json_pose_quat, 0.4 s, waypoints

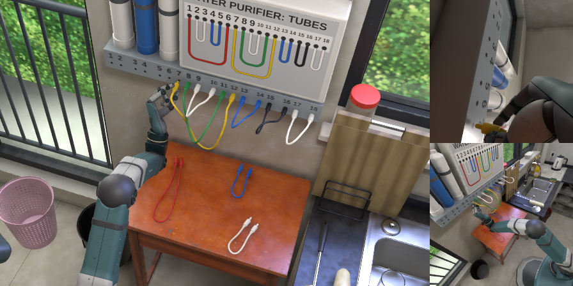R 737 96 426, 75 -40 52, -12 69 71, 2, tips 17 35 124, 16 58 125, 7 45 63. Base. Camera -333 -455 1649, 59 22 -78, 40 -91 4
{"arm": {"position": [0.737, 0.096, 0.426], "rotation": [0.845, 0.331, 0.364, 0.212], "gripper": 0.002, "thumb": [0.017, 0.035, 0.124], "index": [0.016, 0.058, 0.125], "middle": [0.007, 0.045, 0.063]}, "base": [0.000, 0.000, 0.000]}

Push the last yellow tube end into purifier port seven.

{"arm": {"position": [0.747, 0.097, 0.426], "rotation": [0.844, 0.330, 0.368, 0.209], "gripper": 0.000, "thumb": [0.018, 0.058, 0.114], "index": [0.021, 0.035, 0.114]}}
